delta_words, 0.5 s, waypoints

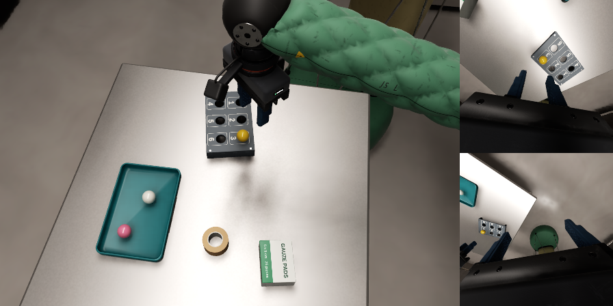R -254 367 630, 0 100 0, -57 0 82, 110. L 26 538 387, 1 100 1, -57 0 82, 40. Camera 672, -3 87 49, 100 3 0

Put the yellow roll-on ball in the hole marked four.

R away 1 tipaway 0 L left 18 down 51 away 8 tipaway 0
